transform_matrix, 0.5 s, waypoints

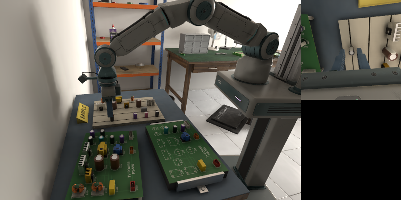R 710 167 59, 0 1 -100, 19 -98 -1, 27. Camera 592 774 423, -6 -89 -45, -100 5 4
matrix: 0.982 0.191 -0.004 0.710 0.191 -0.982 0.006 0.167 -0.003 -0.007 -1.000 0.059; gripper: 0.027

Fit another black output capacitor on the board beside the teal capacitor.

matrix: 0.981 0.193 -0.003 0.705 0.193 -0.981 0.006 0.165 -0.002 -0.007 -1.000 0.037
